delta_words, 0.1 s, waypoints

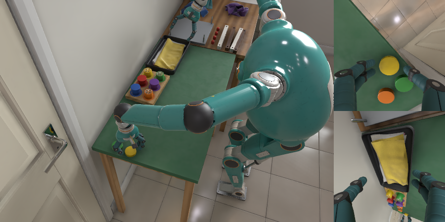R 88 872 1325, -48 86 -17, 82 38 -43, 100, tips 0 -59 146, 12 58 147, -12 57 147. L -144 981 628, 1 100 0, -90 1 -43, 61, tips 0 40 145, 12 -38 147, -12 -38 146. Base. Camera 1009, 1 76 65, 100 -1 0

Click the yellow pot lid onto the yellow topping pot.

R right 0 tipaway 0 open 1t500500500i500500500m500500500 L down 9 tipaway 1 tipright 1 open 1t500500500i500499500m500499500 B500500500
